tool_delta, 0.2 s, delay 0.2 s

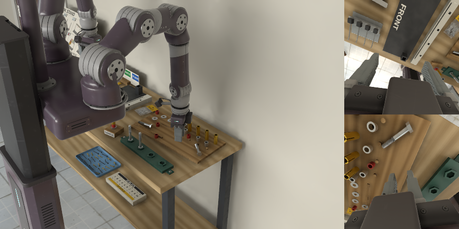R 30 928 1382, 0 100 10, -25 9 -96, 25. L -352 767 1736, 0 100 0, 83 0 -55, 94. Base. Camera 1749, 0 52 86, 100 0 0

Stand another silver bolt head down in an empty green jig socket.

R522499502489522528500 L500500500 B500500500
